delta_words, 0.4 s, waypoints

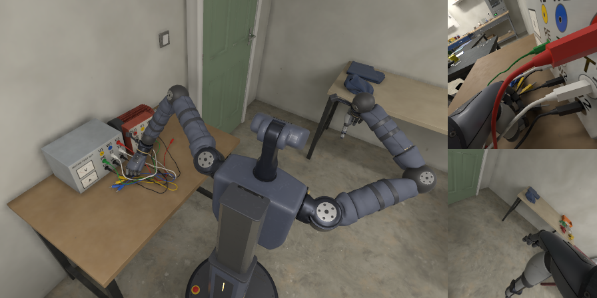R 568 710 930, 0 100 0, 49 0 87, 96, tips 15 -12 123, 21 106 124, 4 106 125, -13 107 122, -28 104 102. L -405 1105 967, -21 98 7, 36 1 93, 0, tips 18 -39 106, 19 -52 107, 6 -44 63, -10 -41 57, -22 -41 52. Base. Camera 1107, 4 68 73, 100 -7 0

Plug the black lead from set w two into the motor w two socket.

R right 0t500500500 L right 30 up 47 near 9 tipaway 0 open 1t501491495i502509494m500499499r499499499l500499500 B500500500
